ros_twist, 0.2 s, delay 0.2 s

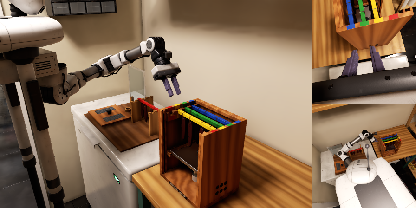R 588 -363 1157, -11 -60 -79, -98 17 1, 27. Base. Camera -124 -1018 1504, 63 68 -38, 73 -69 -3

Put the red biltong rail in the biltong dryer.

twist: {linear: {x: 0.084, y: 0.212, z: -0.073}, angular: {x: 0.00, y: 0.00, z: 0.00}}
gripper: {position: 0.027}
cmd_vel: {linear: {x: 0.000, y: 0.000}, angular: {z: 0.00}}
